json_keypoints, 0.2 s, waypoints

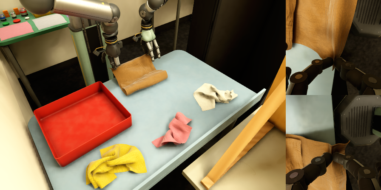R 319 -61 86, -6 0 -100, -100 0 6, 0, tips 0 -10 145, 23 78 145, 0 5 147, -23 78 145. L 320 161 86, 2 0 -100, -100 -4 -2, 0, tips 0 10 145, 23 -78 145, 0 -7 147, -23 -78 145. Base. Camera 1103 -440 714, -58 41 -70, 60 80 -2
{"right": {"points": [326.3, -61.2, 205.5, 329.3, -61.0, 85.1, 309.3, -61.1, 86.3], "thumb": [0.0, -10.2, 145.1], "index": [23.0, 78.2, 145.0], "middle": [0.0, 5.5, 147.0], "ring": [-23.0, 77.8, 144.8]}, "left": {"points": [317.2, 161.3, 205.9, 310.1, 160.7, 85.7, 330.1, 161.5, 86.2], "thumb": [0.0, 9.8, 145.1], "index": [23.0, -77.7, 144.8], "middle": [0.0, -7.2, 147.2], "ring": [-23.0, -77.8, 144.9]}, "base": [0.0, 0.0, 0.000]}

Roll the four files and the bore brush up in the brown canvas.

{"right": {"points": [347.4, -60.8, 226.7, 348.1, -61.6, 106.3, 328.1, -61.6, 107.8], "thumb": [0.0, 6.3, 137.3], "index": [23.0, 77.9, 145.1], "middle": [0.0, -18.2, 134.1], "ring": [-23.0, 78.3, 145.1]}, "left": {"points": [335.6, 160.7, 227.1, 328.1, 160.3, 107.0, 348.1, 161.1, 107.4], "thumb": [0.0, -6.2, 137.1], "index": [23.0, -78.4, 144.7], "middle": [0.0, 17.7, 134.3], "ring": [-23.0, -78.7, 144.8]}, "base": [-0.2, 0.0, 0.000]}
